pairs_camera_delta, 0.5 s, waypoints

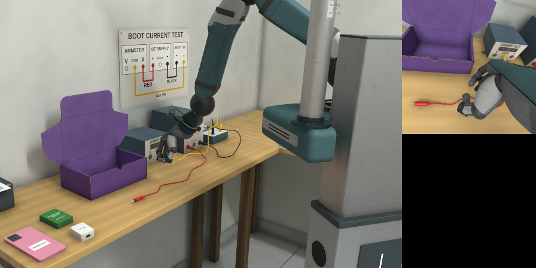R -124 96 1281, -30 94 -13, -47 -3 88, 11, tips 17 28 106, 18 65 107, 7 43 74. Base. Camera 544, 3 -96 -28

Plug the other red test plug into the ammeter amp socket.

position x=-45 y=+69 z=-74 rotation rx=+14.4 ry=-26.5 rz=-2.6 grip=+1 thumb thumb_x=-1 thumb_y=-1 thumb_z=+1 index index_x=+0 index_y=+0 index_z=+0 middle middle_x=+0 middle_y=+1 middle_z=-1 | base forward=+0 left=+0 turn_left=+0.0
